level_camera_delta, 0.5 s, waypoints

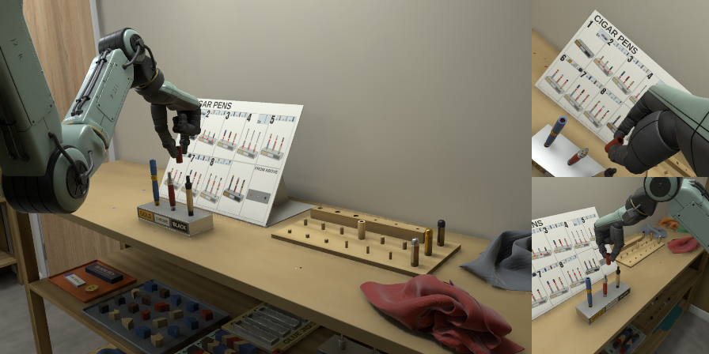R -207 224 1134, 4 100 5, 61 -6 79, 1, tips 20 42 148, 21 70 150, 8 54 76, -13 52 68. Camera 414, -1 26 97, 100 4 0

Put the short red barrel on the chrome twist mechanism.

R475503512500500501499t501511497i501490497r500500500
